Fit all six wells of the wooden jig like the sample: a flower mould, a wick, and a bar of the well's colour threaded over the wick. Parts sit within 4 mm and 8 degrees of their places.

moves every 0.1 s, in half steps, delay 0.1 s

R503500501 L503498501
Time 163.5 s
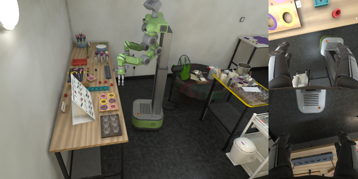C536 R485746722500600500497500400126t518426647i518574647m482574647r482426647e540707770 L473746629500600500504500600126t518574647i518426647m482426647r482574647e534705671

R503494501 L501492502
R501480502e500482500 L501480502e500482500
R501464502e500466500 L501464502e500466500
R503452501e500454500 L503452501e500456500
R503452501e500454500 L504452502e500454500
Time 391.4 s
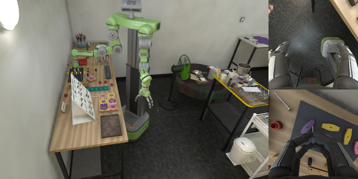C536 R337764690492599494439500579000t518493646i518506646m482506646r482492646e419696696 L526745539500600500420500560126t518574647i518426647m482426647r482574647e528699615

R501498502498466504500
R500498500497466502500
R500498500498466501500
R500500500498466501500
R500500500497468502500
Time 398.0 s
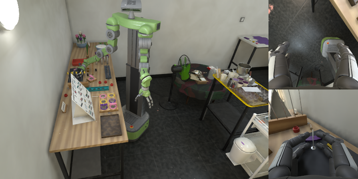C536 R336771690466525409406500535016t518484646i518516646m482516646r482484646e413711717 L526745539500600500420500560126t518574647i518426647m482426647r482574647e528699615

R503476505511500496500
R506470506516500496500
R506470506521500493500
R504470507525500491500
R503474505526500490500
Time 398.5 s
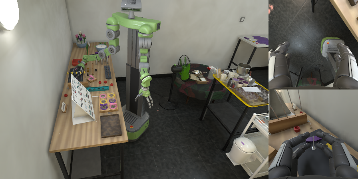C536 R337764692468542415406500535016t518484646i518516646m482516646r482484646e420709712 L526745539500600500420500560126t518574647i518426647m482426647r482574647e528698615

R502478503528500489500
R501480502530498488500
R501482502531498489500
R502482503531500489500
R504484502530500488500
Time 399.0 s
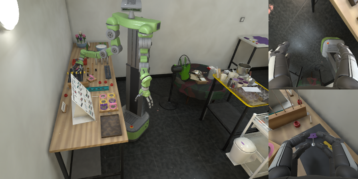C536 R337760693474567431406500535016t518484646i518516646m482516646r482484646e424705707 L526745539500600500420500560126t518574647i518426647m482426647r482574647e528698615

R503482501530500488500
R501482502530500488500
R501484502530500488500
R501484502531500489500
R503484501531498489500
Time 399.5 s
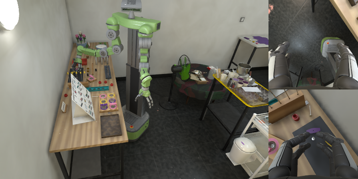C536 R338756693482586453406500535016t518484646i518516646m482516646r482484646e423700704 L526745539500600500420500560126t518574647i518426647m482426647r482574647e528698615

R503486501530500488500
R503488501530500488500
R502492499531500489500
R500494500529500490500
R499494498526500490500
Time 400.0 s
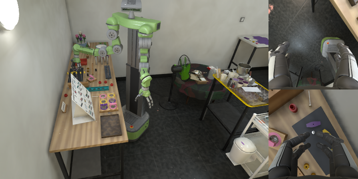C536 R338754694492597479406500535016t518484646i518516646m482516646r482484646e420697700 L526745539500600500420500560126t518574647i518426647m482426647r482574647e528698615

R499498498523500492500
R501500497521500493500
R502500499517500493500
R500496500513500495500
R503498501510500497500
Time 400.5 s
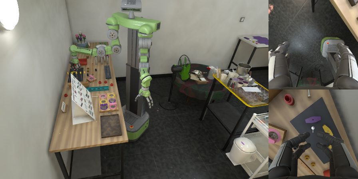C536 R338754694499600497406500535016t518484646i518516646m482516646r482484646e416695697 L526745539500600500420500560126t518574647i518426647m482426647r482574647e528698615

R503500501508500498500
R503500501503500498500
R501498502
hold
hold
R503508501
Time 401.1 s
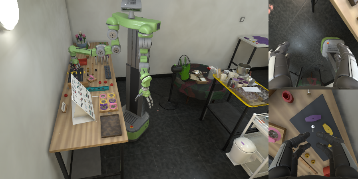C536 R338754694500600500406500535016t518484646i518516646m482516646r482484646e415694696 L526745539500600500420500560126t518574647i518426647m482426647r482574647e528698615

R503518501
R503526501
R501530502
R501526502
R501518502
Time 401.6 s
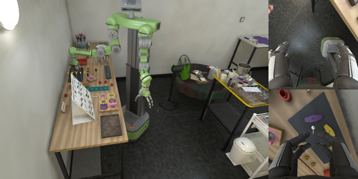C536 R338761694500600500406500535016t518484646i518516646m482516646r482484646e415697696 L526745539500600500420500560126t518574647i518426647m482426647r482574647e528698615

hold
hold
R503498501
hold
hold
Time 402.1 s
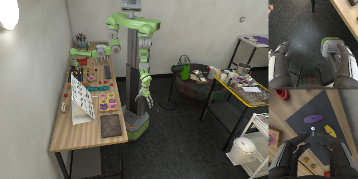C536 R338762694500600500406500535016t518484646i518516646m482516646r482484646e415698696 L526745539500600500420500560126t518574647i518426647m482426647r482574647e528698615

hold
hold
R502500503
hold
hold
R503498501
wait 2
Rt500502500i500498500m500498500r500502500
Rt500504500i500496500m500495500r500504500
Ri500496500r500504500
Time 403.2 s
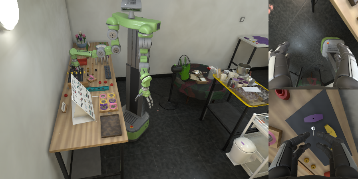C536 R338762694500600500406500535014t518485646i518515646m482515646r482485646e415698696 L526745539500600500420500560126t518574647i518426647m482426647r482574647e528698615

Rt500504500i500496500m500495500r500504500
Rt500504500i500495500m500495500r500504500
Rt500504500m500495500r500504500
Rt500504500i500495500m500495500r500505500
Rt500504500i500495500m500496500r500505500
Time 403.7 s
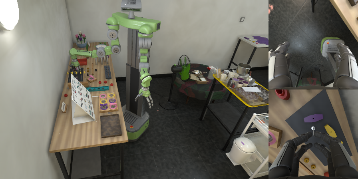C536 R338762694500600500406500535002t518491646i518509647m482508647r482491646e415698696 L526745539500600500420500560126t518574647i518426647m482426647r482574647e528698615

Rt500499500i500499500m500499500r500502500
Rt500500499i500498499m500498499r500501499
Rt500501499
Rt500503500i500497499m500497499r500503499
Rt500503500m500497499r500503499
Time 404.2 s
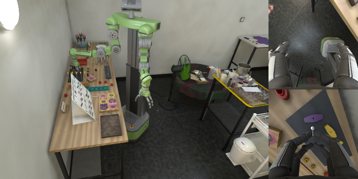C536 R338762694500600500406500535000t518491646i518508647m482506647r482492646e415698696 L526745539500600500420500560126t518574647i518426647m482426647r482574647e528698615

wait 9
Rm500498499r500502499
Rt500501500i500499500m500499500r500501500
Rt500499500i500501500m500501500r500499500
Rt500498500i500502500m500502500r500498500
Rt500497500i500502500m500502500r500498500
Rt500497500i500503500m500503500r500497500
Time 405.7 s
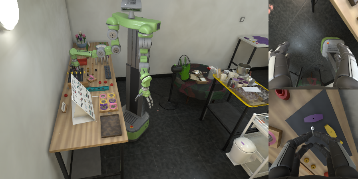C536 R338762694500600500406500535003t518491647i518509647m482508647r482491647e415698696 L526745539500600500420500560126t518574647i518426647m482426647r482574647e528698615

Rt500494500i500506500m500507500r500494500
Rm500507500r500494500
hold
Rm500503500
hold
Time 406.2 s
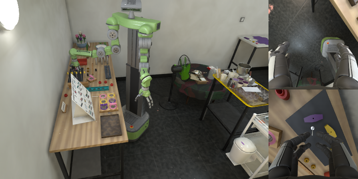C536 R338762694500600500406500535015t518485647i518515647m482515647r482484647e415698696 L526745539500600500420500560126t518574647i518426647m482426647r482574647e528698615

hold
R503498501
R504498500
R504498500
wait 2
R504500500
hold
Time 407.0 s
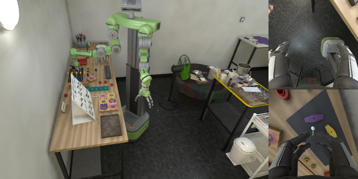C536 R339762694500600500406500535015t518485647i518515647m482515647r482484647e416698696 L526745539500600500420500560126t518574647i518426647m482426647r482574647e528698615

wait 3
Rt500506500i500494500m500495500r500506500
hold
Rt500506500i500493500m500494500
Rt500506500i500493500m500494500r500506500
Rt500506500i500494500m500494500r500506500
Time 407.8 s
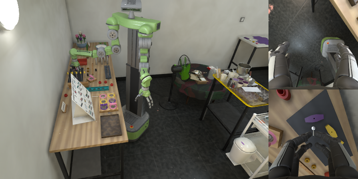C536 R339762694500600500406500535002t518491647i518509647m482510647r482490647e416698696 L526745539500600500420500560126t518574647i518426647m482426647r482574647e528698615

Rt500503499i500497499m500497499r500503499
Ri500496497
hold
Ri500496498
hold
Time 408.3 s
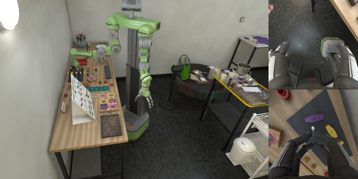C536 R339762694500600500406500535000t518492647i518508647m482507646r482493646e416698696 L526745539500600500420500560126t518574647i518426647m482426647r482574647e528698615

R503498501
hold
hold
hold
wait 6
R501488502
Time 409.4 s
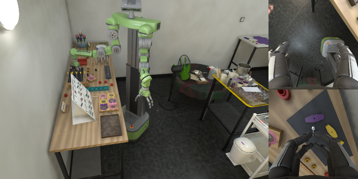C536 R339762694500600500406500535000t518493647i518508647m482507646r482493646e416698696 L526745539500600500420500560126t518574647i518426647m482426647r482574647e528698615

R501476502
R503464501
R503452501
R501440497
R498432492500498500500
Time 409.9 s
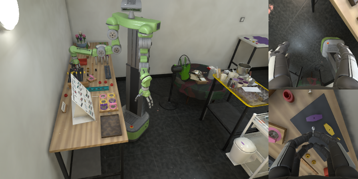C536 R339752694500600500406500535000t518493647i518508647m482507646r482493646e416693696 L526745539500600500420500560126t518574647i518426647m482426647r482574647e528698615

R491428473500496500500
R485432453499496498500
R482438441499494498500e469476478
R483442434500494500500e470480476
R485444430500496500500
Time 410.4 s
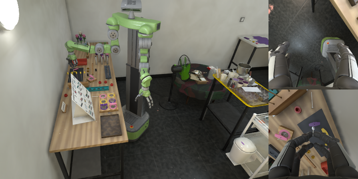C536 R335735681500600500405500531000t518493647i518508647m482507646r482493646e411686691 L526745539500600500420500560126t518574647i518426647m482426647r482574647e528699615

R488444431500496500500
R493446431500494500500
R495444431
R497444430498496501500e478468469
R499444429497496499500e478472466
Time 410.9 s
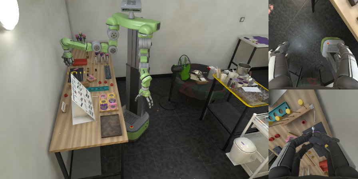C536 R333720662500600501404500527000t518493647i518508647m482507646r482493646e405675683 L526745539500600500420500560126t518574647i518426647m482426647r482574647e528699615

R502444430499496498500
R506446430500496500500e484464463
R509450428498496501500e486472464
R511452427498496501500
R515456425500496500500e491468459
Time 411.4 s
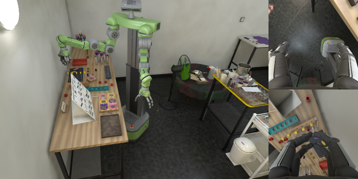C536 R334706642500600500403500523000t518493647i518508647m482507646r482493646e401666673 L526745539500600500420500560126t518574647i518426647m482426647r482574647e528698615

R519460425500496500500e491474457
R521460424498496501500e494472457
R525460423498496501500
R529460426500496500500e498474455
R533462428500496500500e501472458
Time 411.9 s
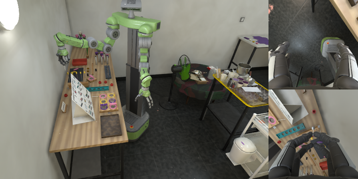C536 R340696620500600501402500520000t518493647i518508647m482507646r482493646e400658662 L526745539500600500420500560126t518574647i518426647m482426647r482574647e528698615

R535464427498496501500e504474459 Le500506496
R539466427498496501500e506476458
R544474429499496498500
R549476428497496499500
R553486431498496501500
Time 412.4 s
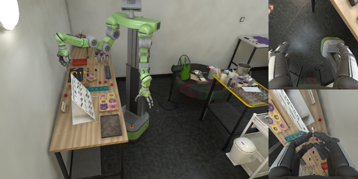C536 R351688600500600500401500516000t518493647i518508647m482507646r482493646e403651651 L527745539500600500420500560126t518574647i518426647m482426647r482574647e528699615

R556490433500496500500e519496457
R561494438500496500500e521504460
R564498438498496501500e525506463
R567504443497496499500e528508468
R567514448499496498500
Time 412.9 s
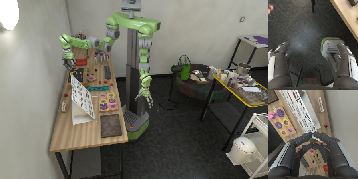C536 R367687583500600501401500512000t518493647i518508647m482507646r482493646e410651642 L527745539500600500420500560126t518574647i518426647m482426647r482574647e528699615

R568526454500496500500
R567536460
R566546467500496500500
R568548470
R569548476497496499500
